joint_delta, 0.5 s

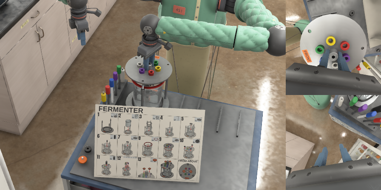R joints 104 80 -85 127 -77 103 -80, 556 -429 290, 0 0 -100, 78 63 0, 39. L joints 104 22 -92 114 102 -88 -23, 603 -99 249, 1 0 -100, 91 -42 1, 26. Torso joints 713. Base. Camera 1897 184 1304, -71 -17 -68, -25 97 2

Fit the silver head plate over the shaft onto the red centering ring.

R499501500501499499500500 L494501499504494501503474 T501 B500500500
